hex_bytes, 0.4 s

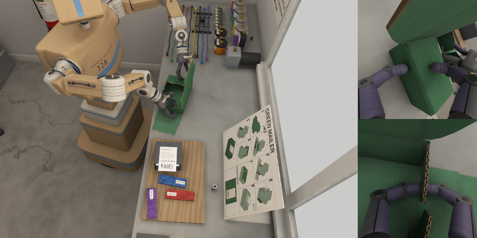R 6 1100 752, 66 75 -10, -14 0 -99, 0, tips 0 0 126, 0 15 127. L 47 1040 922, 9 63 -77, -50 -64 -58, 38, tips 0 31 130, 0 -24 129. Base. Camera 1101, 1 84 54, 100 -2 0

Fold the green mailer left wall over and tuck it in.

7FE80E7FD800800800FFF80080080080080080086C81A893A6B8D4877A668008328398007B58177FF802803
